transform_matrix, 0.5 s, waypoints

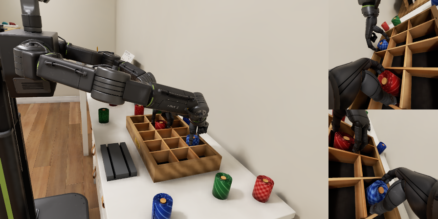R 631 -349 72, 0 1 -100, 70 72 0, 66, tips 13 -1 105, 20 79 105, 5 78 105, -8 34 52, -18 33 48. L 549 -189 71, 0 0 -100, -71 70 0, 66, tips 12 1 105, 20 -78 106, 5 -77 106, -8 -33 52, -18 -33 47. Base. Camera 207 -1014 488, 36 86 -36, 93 -36 9
right matrix: -0.715 0.699 0.000 0.631 0.699 0.715 0.006 -0.349 0.004 0.004 -1.000 0.072; gripper: 0.066; thumb: 0.013 -0.001 0.105; index: 0.020 0.079 0.105; middle: 0.005 0.078 0.105; ring: -0.008 0.034 0.052; little: -0.018 0.033 0.048
left matrix: -0.700 -0.714 0.004 0.549 -0.714 0.700 0.002 -0.189 -0.004 -0.001 -1.000 0.071; gripper: 0.066; thumb: 0.012 0.001 0.105; index: 0.020 -0.078 0.106; middle: 0.005 -0.077 0.106; ring: -0.008 -0.033 0.052; little: -0.018 -0.033 0.047
base: 0.000 0.000 0.000

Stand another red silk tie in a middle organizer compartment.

right matrix: -0.730 0.683 0.000 0.620 0.683 0.730 0.004 -0.320 0.003 0.004 -1.000 0.120; gripper: 0.075; thumb: 0.013 -0.005 0.105; index: 0.020 0.083 0.105; middle: 0.005 0.083 0.105; ring: -0.008 0.034 0.055; little: -0.017 0.033 0.049
left matrix: -0.700 -0.715 0.003 0.550 -0.715 0.700 0.002 -0.156 -0.003 -0.001 -1.000 0.120; gripper: 0.075; thumb: 0.012 0.004 0.105; index: 0.020 -0.083 0.106; middle: 0.005 -0.083 0.106; ring: -0.008 -0.033 0.055; little: -0.017 -0.033 0.050
